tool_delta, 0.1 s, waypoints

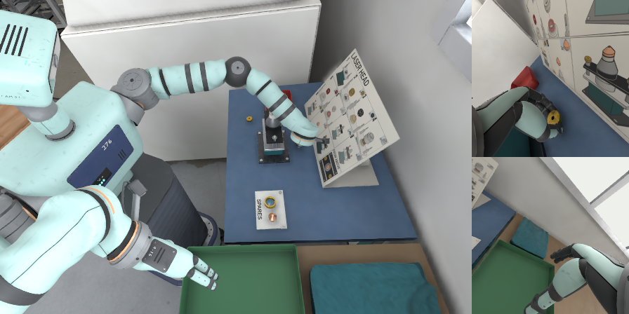R -134 450 83, 0 100 0, 91 0 -41, 81, tips 13 -10 103, 18 89 104, 3 90 105. L 166 788 603, 0 100 0, -1 0 -100, 21, tips 12 -23 104, 18 -57 105, 3 -57 105. Base. Camera 801, -9 82 57, 99 11 0

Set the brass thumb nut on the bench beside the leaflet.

R500500500500500500500 L500500499500500500507t500504500i500496500m500496500
